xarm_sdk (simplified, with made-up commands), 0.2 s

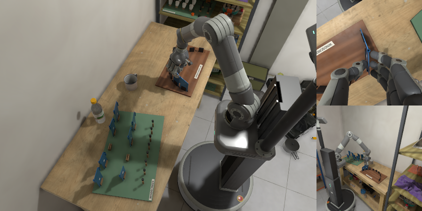R 408 -361 142, 8 10 -99, 71 69 13, 4, tips 0 -16 176, 30 12 179, 0 11 177, -30 15 178. Base. Camera 361 697 1338, 9 -55 -83, -99 -15 0
arm.set_servo_cartesian([407.7, -361.0, 142.5, 172.5, -0.9, 134.3])
arm.set_gripper_position(23)
arm.move_thumb(0.0, -16.1, 175.9)
arm.move_index(30.3, 11.6, 178.7)
arm.move_middle(0.0, 11.4, 177.3)
arm.move_ring(-30.3, 15.0, 178.3)
base.move(0.0, 0.0, 0.0)

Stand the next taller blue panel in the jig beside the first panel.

arm.set_servo_cartesian([408.6, -360.0, 189.4, 172.5, -1.0, 134.3])
arm.set_gripper_position(143)
arm.move_thumb(0.0, -26.1, 175.9)
arm.move_index(30.3, 24.6, 178.7)
arm.move_middle(0.0, 22.9, 178.2)
arm.move_ring(-30.3, 24.7, 178.3)
base.move(0.1, 0.0, 0.0)
